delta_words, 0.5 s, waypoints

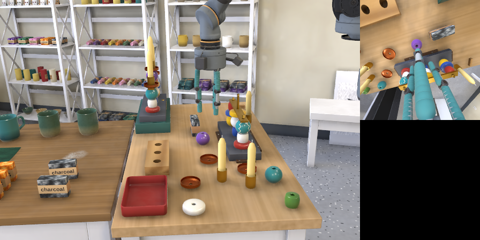R 87 390 1158, -1 100 0, -47 0 88, 53. Base. Camera 519, -1 35 94, 100 3 0

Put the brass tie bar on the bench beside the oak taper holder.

R right 90 up 22 away 5 ccw 3 B500501500
